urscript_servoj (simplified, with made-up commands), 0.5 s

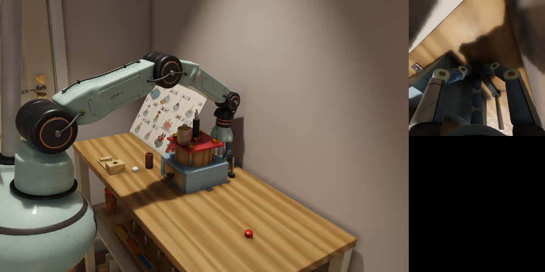R joints -9 60 54 -1 66 70, 611 100 25, -13 -2 -99, 48 -87 -5, 22, tips 0 -18 146, 17 10 146, -16 10 146. Torso joints 283. Base. Camera -203 -941 641, 54 76 -36, 82 -57 5
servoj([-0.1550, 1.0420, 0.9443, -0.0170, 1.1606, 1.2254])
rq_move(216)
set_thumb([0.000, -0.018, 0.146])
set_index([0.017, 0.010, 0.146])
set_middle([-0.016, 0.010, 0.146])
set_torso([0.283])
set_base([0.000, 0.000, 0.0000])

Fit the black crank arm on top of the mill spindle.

servoj([-0.1577, 0.9711, 0.8874, -0.0164, 1.2885, 1.2256])
rq_move(243)
set_thumb([0.000, 0.000, 0.137])
set_index([-0.003, -0.003, 0.133])
set_middle([0.005, -0.003, 0.133])
